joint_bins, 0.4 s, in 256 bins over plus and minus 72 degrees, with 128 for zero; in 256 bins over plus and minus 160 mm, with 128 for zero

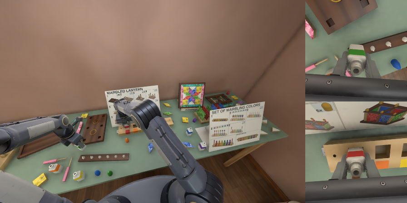R joints -41 71 -23 61 5 61 28, 544 82 64, 0 0 -100, 0 -100 0, 31. L joints 19 21 2 105 -26 51 -34, 420 357 123, 0 1 -100, -54 -84 0, 31. Torso joints 573. Base. Camera 55 -16 734, 72 -16 -67, -21 -98 0

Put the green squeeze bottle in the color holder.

129 129 128 128 128 126 128 62 128 128 128 128 128 128 128 62 128 128 128 128
